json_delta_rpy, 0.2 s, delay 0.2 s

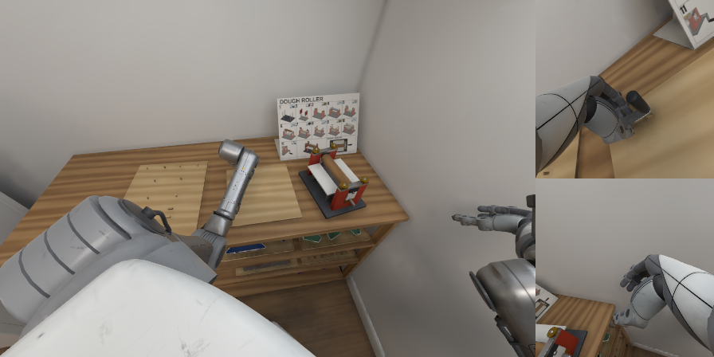R 587 -186 308, 50 50 -70, 70 -71 -1, 50, tips 13 18 134, 25 84 135, 6 84 136, -11 84 132. L 574 541 36, 0 0 -100, -72 -70 0, 18, tips 15 -31 134, 26 -65 136, 7 -66 135, -11 -43 71. Base. Head 36 47. Camera 119 48 689, 55 40 -73, 59 -81 0

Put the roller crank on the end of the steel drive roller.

{"left": {"grip": 0.01, "thumb": {"thumb_x": 0.2, "thumb_y": -1.2, "thumb_z": -0.9}, "index": {"index_x": -0.1, "index_y": 1.2, "index_z": -0.7}, "middle": {"middle_x": -0.1, "middle_y": 1.0, "middle_z": -0.5}, "ring": {"ring_x": 0.0, "ring_y": 0.0, "ring_z": -2.7}}}
